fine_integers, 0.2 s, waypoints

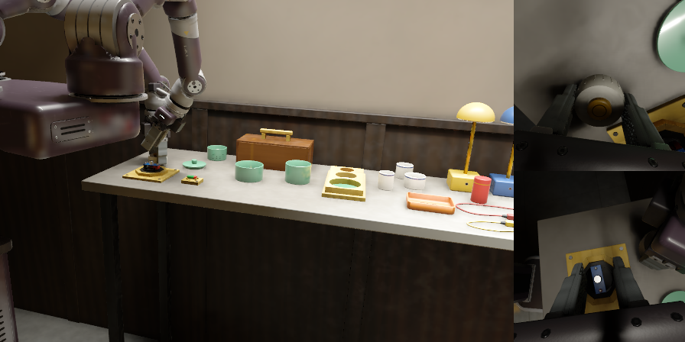R 454 59 94, -11 57 -82, 98 20 1, 36. L 549 117 20, 0 0 -100, -48 -88 0, 58. Base. Camera -498 -764 379, 86 43 -28, 46 -89 4
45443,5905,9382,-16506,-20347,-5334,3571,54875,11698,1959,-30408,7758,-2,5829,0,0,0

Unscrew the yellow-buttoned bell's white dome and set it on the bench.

44892,5742,9047,-16121,-20591,-5200,2571,54880,11685,1871,-30466,7773,120,7629,-4,15,1
